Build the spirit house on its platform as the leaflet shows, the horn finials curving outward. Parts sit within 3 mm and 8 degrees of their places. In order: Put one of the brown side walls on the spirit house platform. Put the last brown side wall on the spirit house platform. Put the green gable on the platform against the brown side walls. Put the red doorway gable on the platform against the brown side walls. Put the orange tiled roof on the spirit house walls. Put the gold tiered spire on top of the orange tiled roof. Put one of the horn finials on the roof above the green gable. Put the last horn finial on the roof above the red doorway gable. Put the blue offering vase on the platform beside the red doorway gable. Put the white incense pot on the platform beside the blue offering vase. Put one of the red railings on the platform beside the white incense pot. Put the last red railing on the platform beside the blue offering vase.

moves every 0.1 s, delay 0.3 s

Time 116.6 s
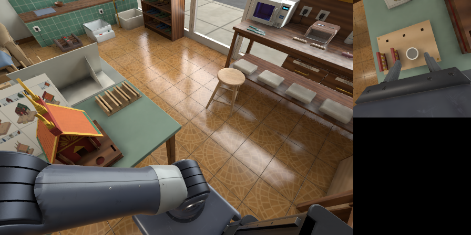C552 R361652258463585537572501570063e446553259

R495513507
R498507504
hold
R501499500
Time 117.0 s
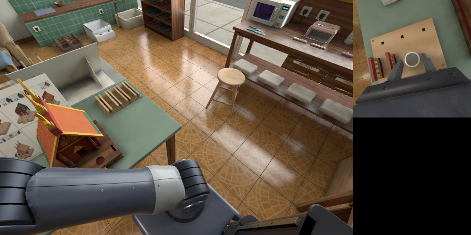C552 R357661261464585538572500569051e441558260

R501499500500500501460
R501499500500500501460
R501499500500500500460
R501499500500500500461
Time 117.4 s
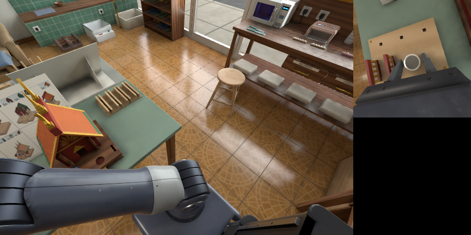C552 R357662262463585538572501569046e441559260

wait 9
R501498501
hold
hold
hold
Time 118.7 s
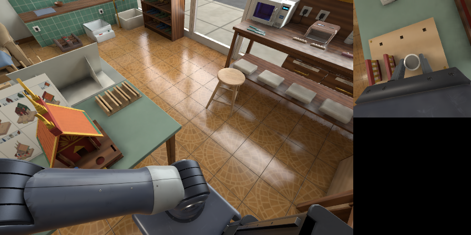C552 R357662262463585538572501569039e441558260

R501493500
R501485500
R501478500
R501476500
R501479500
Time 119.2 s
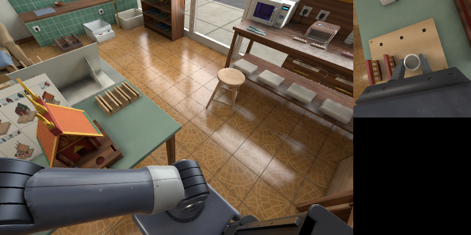C552 R357660262463585538572501569039e442557261

R501485501
R500491501
hold
R501500500
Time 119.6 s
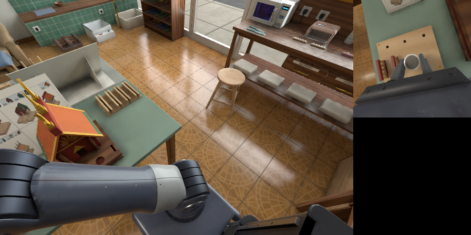C552 R357651262463585538572501569039e446553262

hold
hold
hold
R506491503500501500500
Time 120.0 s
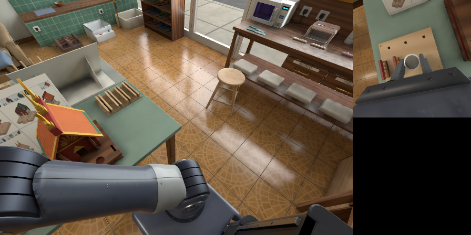C552 R357650262463585538572501569039e446553262

R512484506500503500500
R523480512499505500500
R534481518500507500500
R542483524500508500500
R544486526500508500500
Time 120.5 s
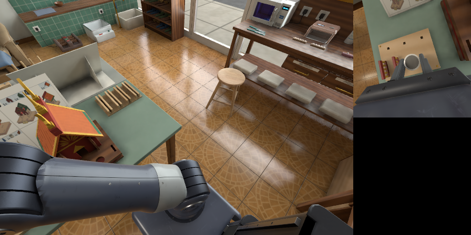C552 R361646264464585539574501567039e451548263

R545489529500508500500
R546491531500508499500
R545493533500508499500
R544494535500508500500
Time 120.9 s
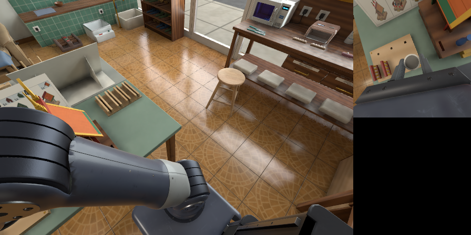C552 R378639274468585542581502558039e464538269

R542497537500508500500
R541499539500507500500
R537503540501506499500
R535507542501505499500
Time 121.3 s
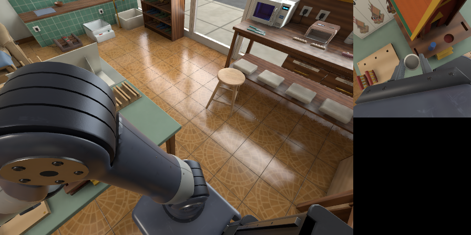C552 R398636289473585545588502548039e478531276

R528514539500503500500
R521519535
R513523525
R506524515
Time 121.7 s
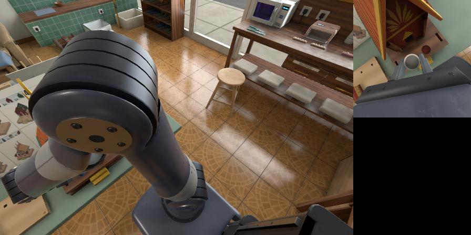C552 R413639307478585547591501541039e485529281

R502521508
R501516503
R501509500
hold
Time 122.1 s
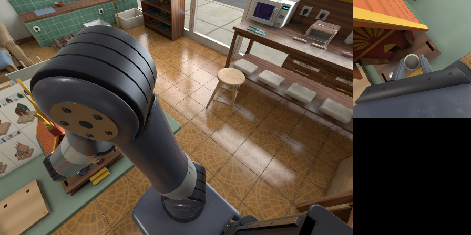C552 R418649316478585547591501540039e479531284

hold
hold
R501503501
R501507501
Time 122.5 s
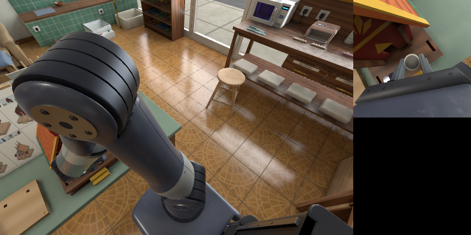C552 R418653316478585548591501541039e476532284

R500508500
R500508500
R501509500
R501509500
R501505500
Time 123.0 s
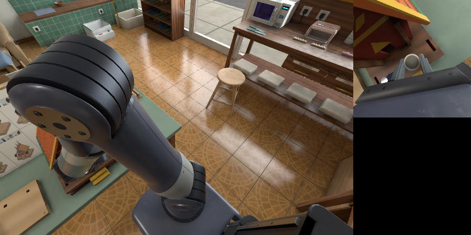C552 R418656317478585548591501540039e473533284

R501501500
R501500500
hold
R501500500500500500514
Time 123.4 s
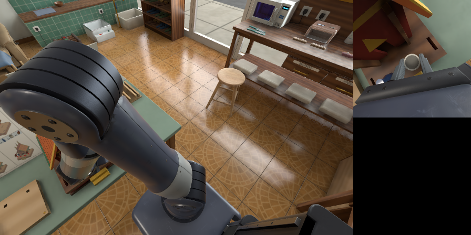C552 R418659317478585548591501540039e470534285

hold
hold
hold
hold
hold
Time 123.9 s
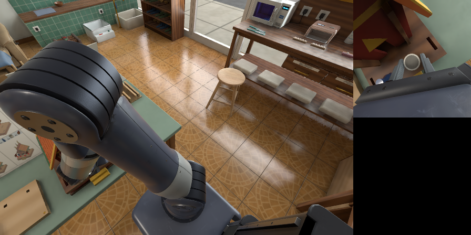C552 R418659316478585548591501540053e470534285

R502491498
R503482495
R505474491
R504470486499498499496
R498472475497495498500
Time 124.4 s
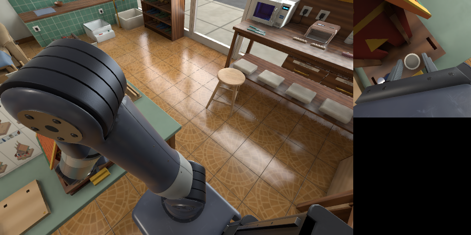C552 R418655315478585548591501541053e474533284

R491476465496492498495
R482483459496490498500
R475489457496490498496
R470495458496491497500
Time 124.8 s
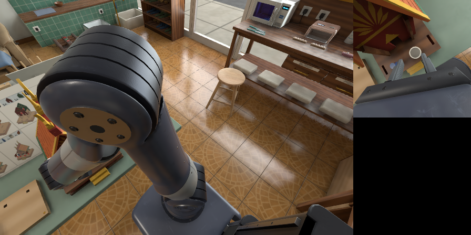C552 R418644307477587544589501545045e485529281

R467497460496492497496
R464499462497493498500
R462500463497494499500
R463501466497494499500
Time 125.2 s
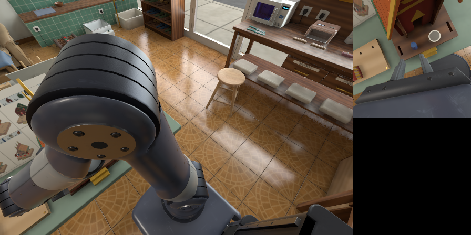C552 R405640286474590535581500559036e482530276

R462502468497495498496
R459503468498495499500
R459503469498496499500
R459504471499497500500
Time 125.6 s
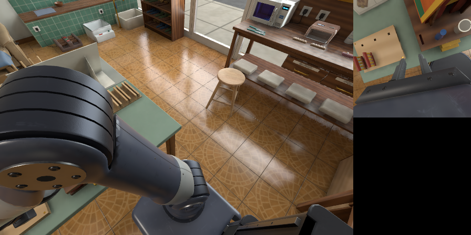C552 R390640272474592530576501565032e472534272

R458505473499498500500
R458507475
R458508476
R463511481
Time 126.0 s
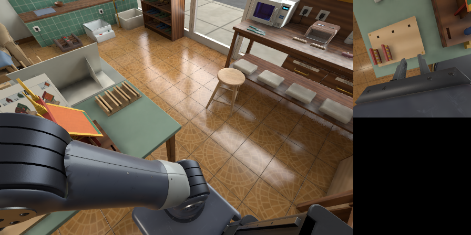C552 R369642257474593527573501569032e454545264

R469512487
R479512493
R488510497
R495505500
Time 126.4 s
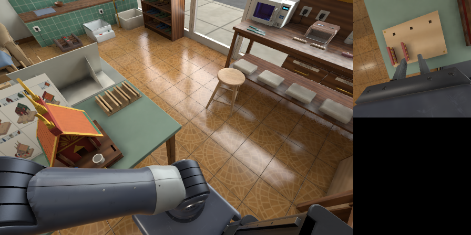C552 R353647248474593526572501569032e441559259

hold
hold
R501499500
R501501500
